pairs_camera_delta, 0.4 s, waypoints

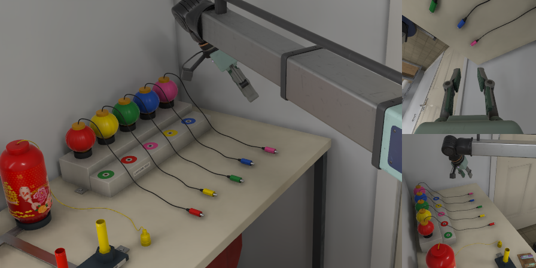R 110 -98 1441, 56 74 36, -17 -32 93, 36. Camera 733, -6 -89 -45

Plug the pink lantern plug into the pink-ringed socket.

position x=+18 y=+46 z=+46 rotation rx=+5.9 ry=+28.4 rz=+10.5 grip=-3
